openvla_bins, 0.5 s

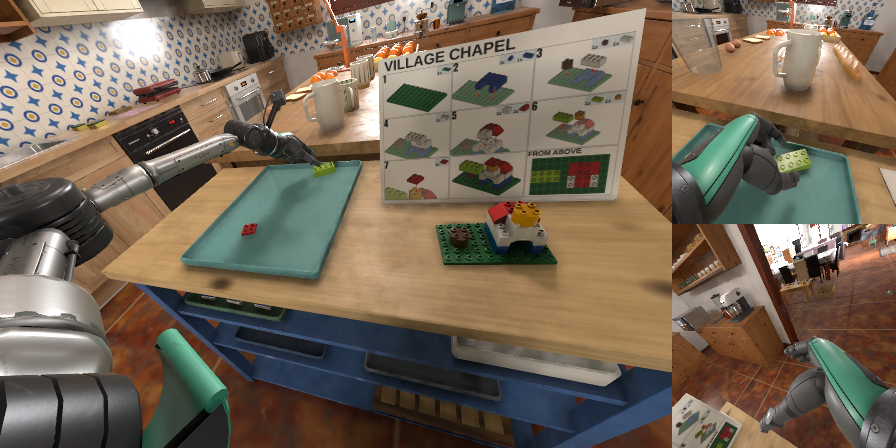R 429 -115 -118, 19 -14 97, 98 -7 -20, 96, tips 15 -12 123, 21 106 124, 4 106 125, -13 107 122, -28 104 102. L -63 -187 698, 76 38 52, 24 59 -77, 29, tips 15 -17 124, 15 -77 125, 7 -44 74, -10 -40 66, -22 -39 60. Base. Head 38 25. Camera 346, -19 -75 -63

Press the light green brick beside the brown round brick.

128 128 128 128 128 128 255 128 128 128 128 128 128 128 128 128 128 128 128 128 128 128 142 143 147 128 131 128 56 128 124 128 128 132 128 128 128 128 128 128 128 128 128 128 128 128 128 128 128
